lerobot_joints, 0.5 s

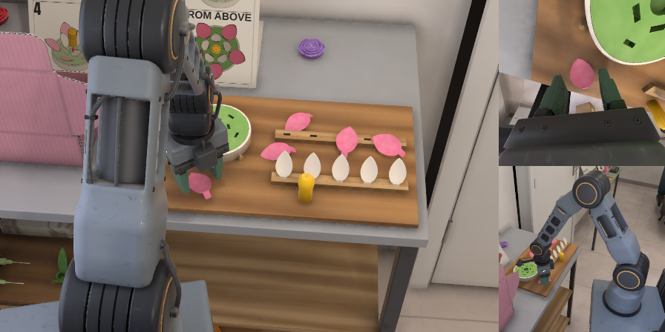R joints 18 30 123 -4 30 145, 407 -122 45, -4 -2 -100, 35 -94 1, 48. Torso joints 496. Camera -421 -69 1069, 63 -10 -77, -17 -99 0
{"j1.pos": 18.2, "j2.pos": 29.5, "j3.pos": 122.8, "j4.pos": -4.3, "j5.pos": 29.6, "j6.pos": 144.9, "grip.pos": 51, "t1.pos": 495.8}

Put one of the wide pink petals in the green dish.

{"j1.pos": 18.3, "j2.pos": 32.2, "j3.pos": 122.6, "j4.pos": -4.6, "j5.pos": 27.2, "j6.pos": 145.2, "grip.pos": 51, "t1.pos": 495.8}
